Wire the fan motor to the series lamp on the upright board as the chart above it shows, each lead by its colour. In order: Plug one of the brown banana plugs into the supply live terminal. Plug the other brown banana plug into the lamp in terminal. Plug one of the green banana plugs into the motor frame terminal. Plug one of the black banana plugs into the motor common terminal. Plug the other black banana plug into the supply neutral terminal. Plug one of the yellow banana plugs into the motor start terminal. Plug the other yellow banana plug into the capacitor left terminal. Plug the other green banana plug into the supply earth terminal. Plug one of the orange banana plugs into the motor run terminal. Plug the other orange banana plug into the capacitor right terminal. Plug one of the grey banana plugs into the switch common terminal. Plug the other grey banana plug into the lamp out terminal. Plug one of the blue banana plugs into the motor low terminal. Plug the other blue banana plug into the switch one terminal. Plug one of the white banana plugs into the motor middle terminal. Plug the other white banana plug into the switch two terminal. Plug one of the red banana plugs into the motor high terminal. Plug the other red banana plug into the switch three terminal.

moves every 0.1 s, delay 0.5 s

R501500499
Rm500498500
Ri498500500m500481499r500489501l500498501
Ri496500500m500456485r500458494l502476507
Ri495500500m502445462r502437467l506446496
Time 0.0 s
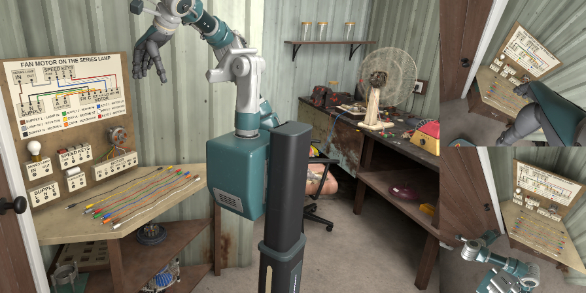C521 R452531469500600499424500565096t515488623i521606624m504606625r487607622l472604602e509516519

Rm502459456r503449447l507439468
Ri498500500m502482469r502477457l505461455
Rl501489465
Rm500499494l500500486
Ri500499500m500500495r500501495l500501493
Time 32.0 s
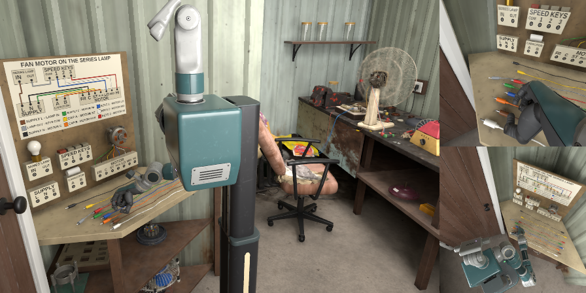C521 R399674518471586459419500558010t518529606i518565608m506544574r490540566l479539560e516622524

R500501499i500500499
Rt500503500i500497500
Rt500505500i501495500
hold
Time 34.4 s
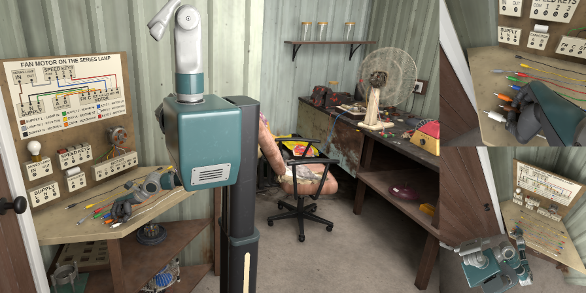C521 R398682517471586459419500559000t518535606i519556608m506544565r490541558l479540553e514625521

R499476499r500502499e499478502
R499478499e499478501
R500478499e500478501
R500478499e500479502
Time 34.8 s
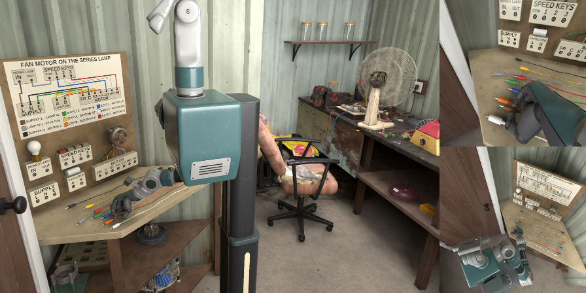C521 R398677517471587459419500559000t518535606i519556608m506544563r490541557l478541551e514620521

R500479499e500480502
R500481499e499480501
R500480499e499479501
R499481499e499479501
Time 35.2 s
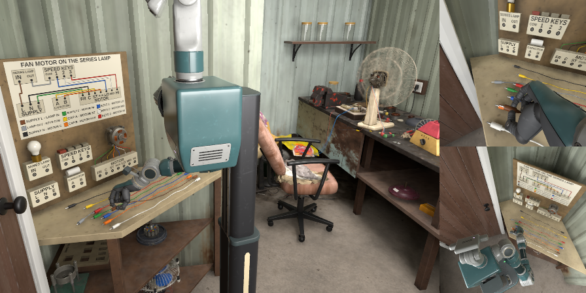C521 R398665517471587459419501559001t518535606i519556608m506545563r490543556l478541551e514608521

R499485499e498480501
R500492499e498487501
hold
hold
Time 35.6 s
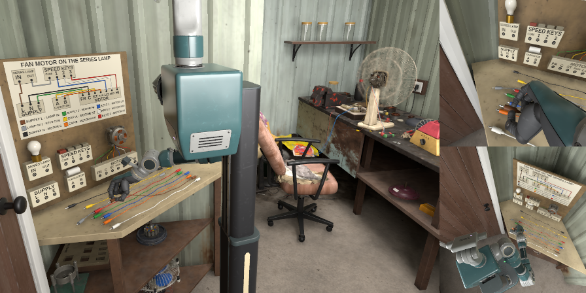C521 R398657517471587459419500559001t518535606i519556608m506545563r490543556l478541551e514602521

hold
hold
hold
hold
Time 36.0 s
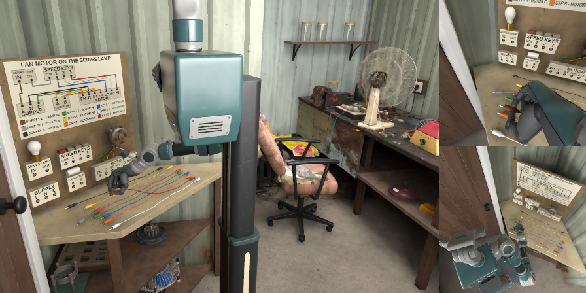C521 R398651517471587459419500559001t518535606i519556608m506545563r490543556l478541551e514594521

hold
R491500501497505499500e492506501
R482500503494511499500e484512499
R476501503491517498500e479517494
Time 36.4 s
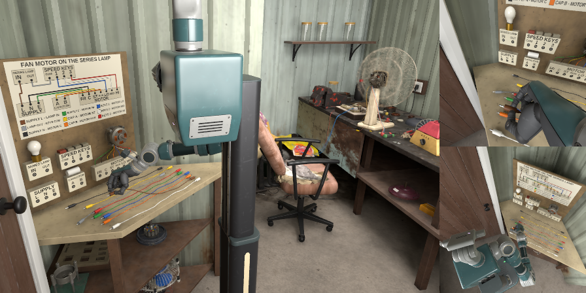C521 R398651517471586459419500559001t518535606i519556608m506545563r490543556l478541551e514594521

R473502501488521497500e475521489
R469504498487523497500e469523486
R466506496487524497500e464523486
R463508493486524497500e459522486
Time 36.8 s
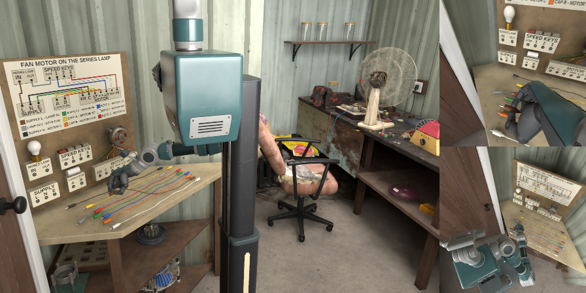C521 R395651517469585458422503563001t518535606i519556608m506545563r490543556l478541551e511596521

R461509491486524498500e456520488
R460509491487523498500e454516493
R459510490487523497500e452512498
R459510491486524497500e450507502
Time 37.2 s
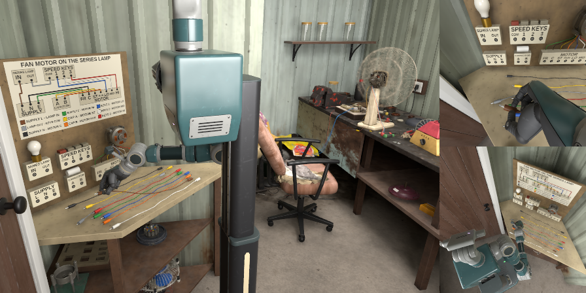C521 R385652518460580455442516580001t518535606i519556608m506545563r490543556l478541551e502603516

R460510492486524497500e449504503
R460509494487524497500e450502496
R461509496487524497500e450500491
R462510500487523498500e451497490
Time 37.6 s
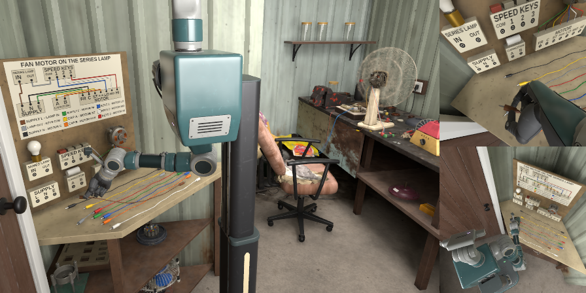C521 R367655515447572455474536590001t518535606i519556608m506545563r490543556l478541551e484612511

R464511506487523498500e452495487
R466511514487521498500
R469509519489518498500
R474505519493512498500e462488493
